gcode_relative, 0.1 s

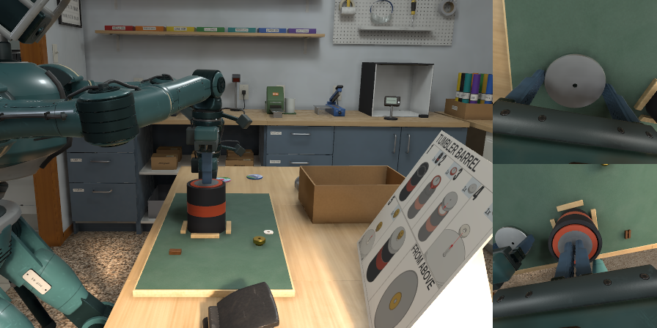R 484 -58 138, -1 0 -100, 0 -100 0, 5. L 477 119 28, 0 0 -100, 1 -100 0, 96. Base. Camera 548 -1036 408, 2 97 -24, 100 -2 1

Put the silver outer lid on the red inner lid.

T1 G91 G1 X-0.2 Y-0.2 Z-4.1 A0.0 B0.0 C0.0 S6.2
T2 G91 G1 X0.0 Y0.0 Z0.0 A0.0 B0.0 C0.0 S89.7
